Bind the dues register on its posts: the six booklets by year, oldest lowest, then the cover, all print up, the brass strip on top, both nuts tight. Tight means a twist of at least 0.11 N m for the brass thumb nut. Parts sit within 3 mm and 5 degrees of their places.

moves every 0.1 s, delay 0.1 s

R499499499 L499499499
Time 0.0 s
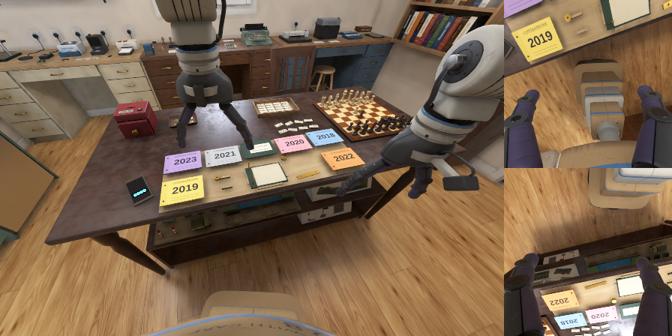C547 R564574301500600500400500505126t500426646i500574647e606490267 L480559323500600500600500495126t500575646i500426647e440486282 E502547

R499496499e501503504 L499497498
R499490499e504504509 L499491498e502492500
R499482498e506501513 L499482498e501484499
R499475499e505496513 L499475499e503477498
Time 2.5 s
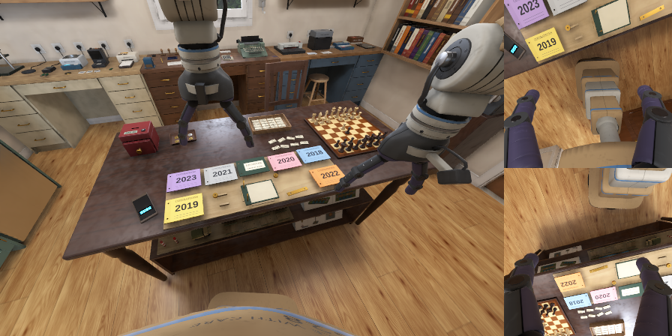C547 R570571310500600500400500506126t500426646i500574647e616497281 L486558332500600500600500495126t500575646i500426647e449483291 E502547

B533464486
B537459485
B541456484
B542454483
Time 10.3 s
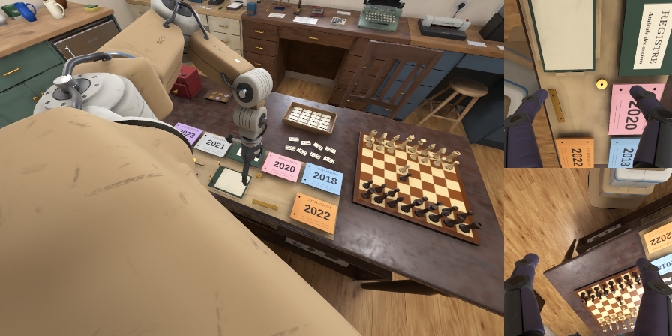C556 R599570230500600500439500579126t500426646i500574647e605497177 L506633338502600499537501593115t500566646i500435647e466537360 E552556

L556500499500500497500i500499500e549500490
L558499499
L558500500500500497500
L556501500
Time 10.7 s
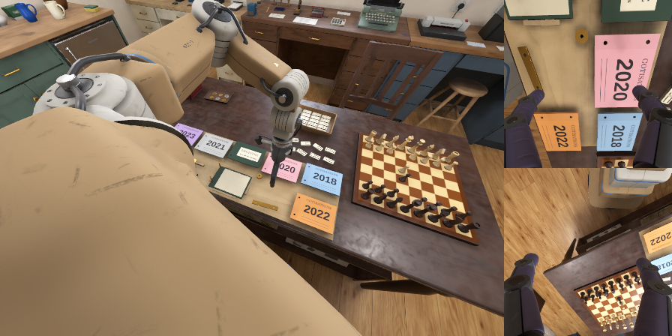C556 R598571230500600500439500579126t500426646i500574647e605497177 L530635338505600498537500593118t500568646i500433646e485538355 E552556

L556500500500500497500
L557499500500500497500
L554499500500500497500
L551499500500500497500
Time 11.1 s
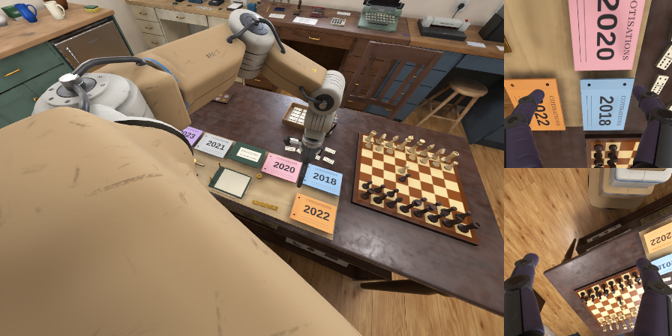C556 R598571230500600500439500579126t500426646i500574647e605497177 L553636338507600497537501593118t500568646i500433646e503541345 E552556

L540499500
L526499501
L512499501
hold
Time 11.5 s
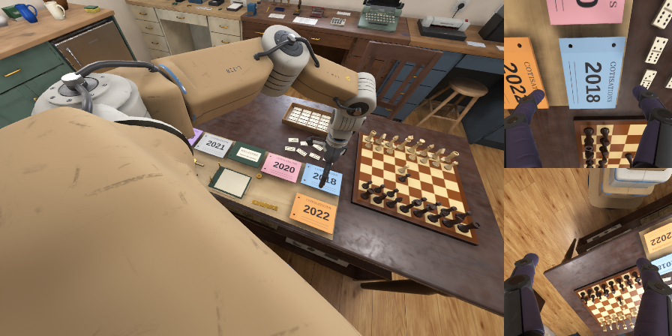C556 R598571230500600500439500579126t500426646i500574647e605497177 L568636338509600496537500593118t500568646i500433647e513543335 E552556

hold
L498499501500500499500
hold
hold
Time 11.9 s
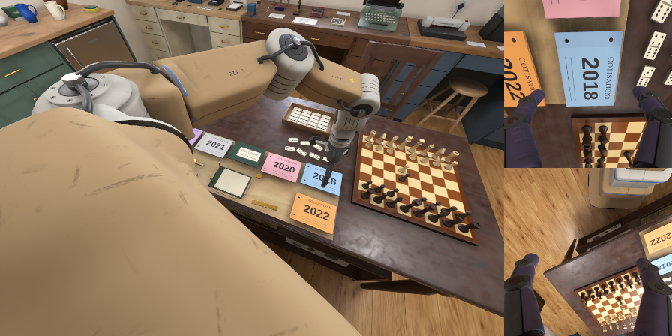C556 R598571230500600500439500579126t500426646i500574647e605497177 L569636338510599496537500593118t500568646i500433647e513543335 E552556

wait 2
L497498499
hold
L497498499
hold
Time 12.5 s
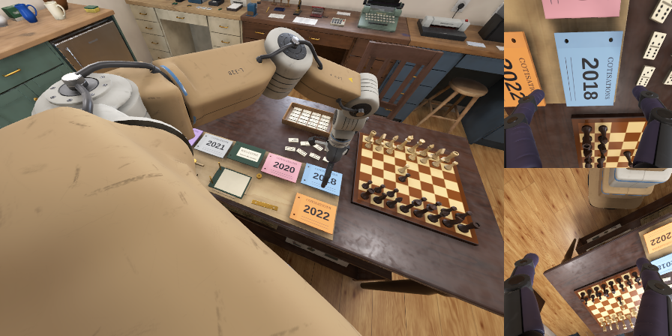C556 R598571230500600500439500579126t500426646i500574647e605497177 L569636338510599496537500593118t500568646i500433647e512543336 E552556

hold
hold
L499505500
L499513500500501500500
L500520500
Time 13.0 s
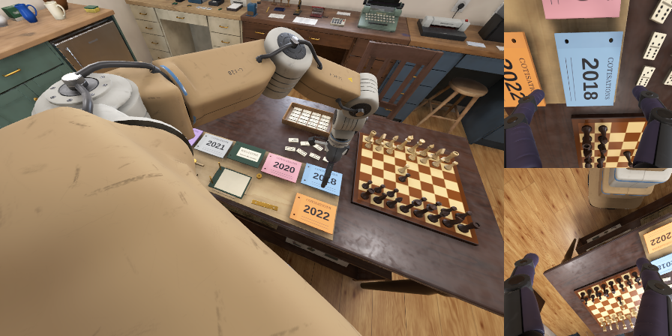C556 R598571230500600500439500579126t500426646i500574647e605497177 L569637338510599496537500593118t500568646i500433647e513544335 E552556

L500523501
L500522500500501500500
L499518499
L499514499
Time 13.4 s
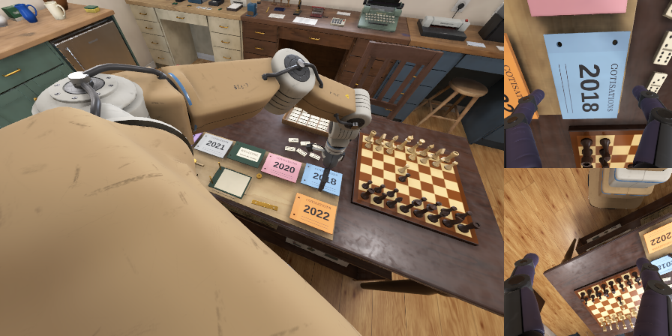C556 R598571230500600500439500579126t500426646i500574647e605497177 L569647338509600495539501592118t500568646i500433647e515551329 E552556

L498512500501500499500
L498507500
hold
hold
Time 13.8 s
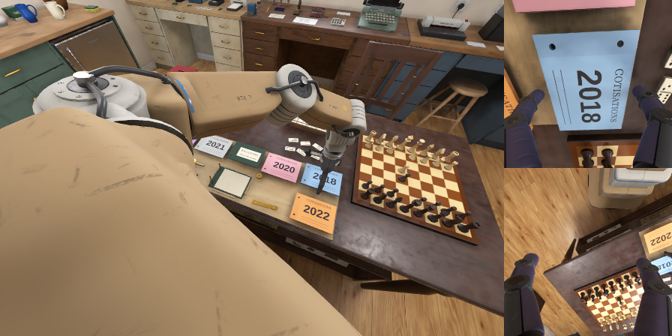C556 R598571230500600500439500579126t500426646i500574647e605497177 L569651338509599496539500592118t500568646i500433647e516554328 E552556

Lt500493500i500506500
Li500503501
Lt500493501i500511502
Lt500497500i500505500
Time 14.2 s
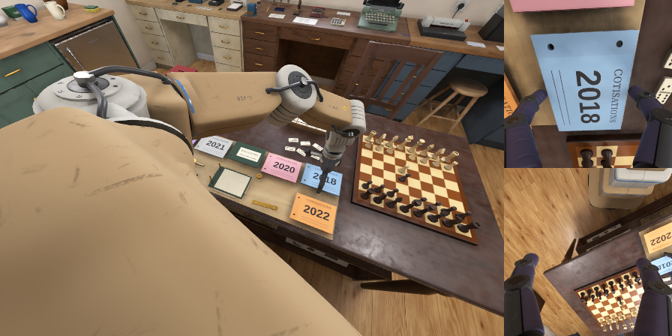C556 R598571230500600500439500579126t500426646i500574647e605497177 L569651339510599496539500592106t500561646i500438647e516554328 E552556

Lt500500499i500503499
Lt500502500i500501500
Lt500494502i500511502
Lt500486502i500522502
Lt500484502i500525501
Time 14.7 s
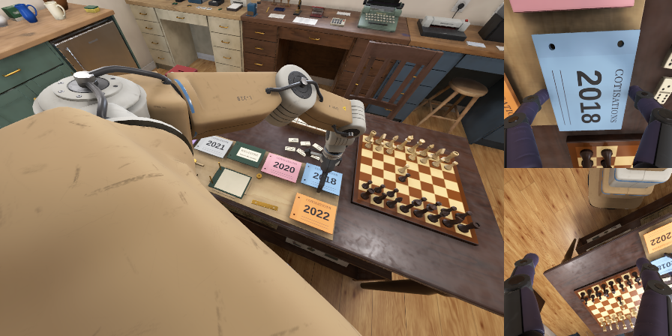C556 R598571230500600500439500579126t500426646i500574647e605497177 L569651339510599496539500592102t500561647i500442647e516554328 E552556

Lt500482500i500527499
Li500527499
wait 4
L496489499
L493480499
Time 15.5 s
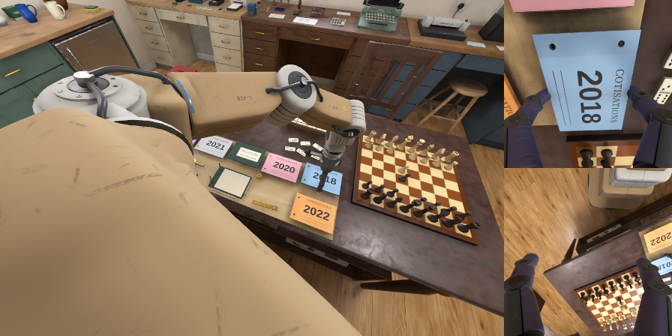C556 R598571230500600500439500579126t500426646i500574647e605497177 L569651339510599496539500592099t500559646i500444647e516554328 E552556

L483471499
L471467499
L459466499
L451471499
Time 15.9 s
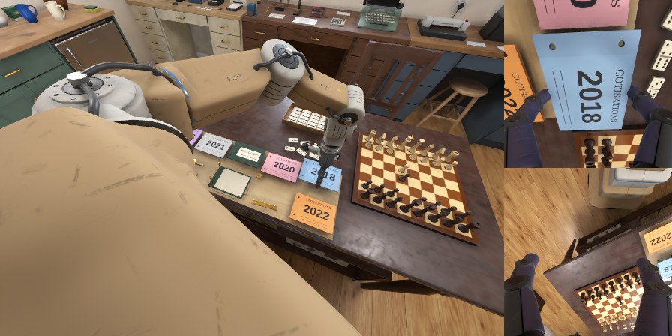C556 R598571230499600500439499579126t500426646i500574647e605497177 L563642339510599497539499592099t500559646i500444647e508546339 E552556

L445483498
L442494498e455493526
L440500498e456496521
L440502498
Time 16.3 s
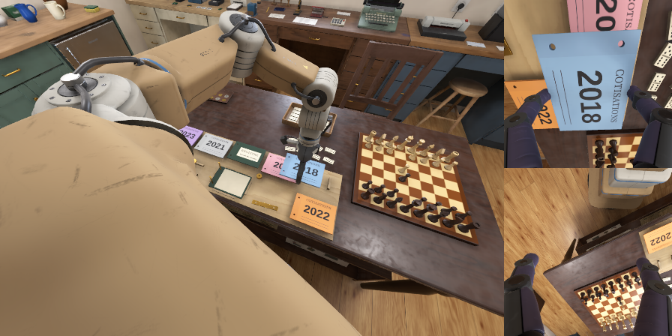C556 R598571230500600500439499579126t500426646i500574647e605497177 L540634338511599497539499592099t500559646i500444647e484540356 E552556

L440503498
L440503498
L440502498
L440502498
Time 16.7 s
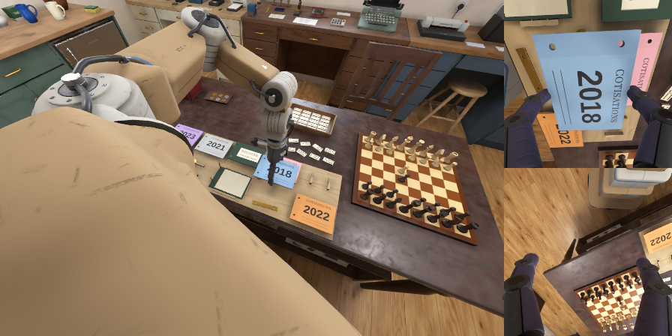C556 R601571233499600500439500579126t500426646i500574647e608496180 L521635340510599497538499592099t500559646i500444647e471540362 E552556

L441503498
L442503497
L444502497
L447501498
